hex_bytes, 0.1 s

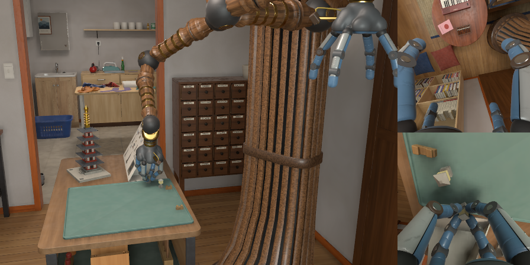R -237 681 1777, -9 97 24, -95 -16 28, 18, tips 0 -19 179, 19 0 179, 0 19 179, -19 0 179. L 393 114 1006, 0 100 0, -72 0 70, 195, tips 0 110 179, 110 0 179, 0 -110 179, -110 0 179. Base. Camera 721, 0 25 97, 100 -1 0

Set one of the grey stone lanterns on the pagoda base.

800800800800800800F558008158007EB8008018007E6801815800801800800800800800800000800800800800800800800800800800800800800800800
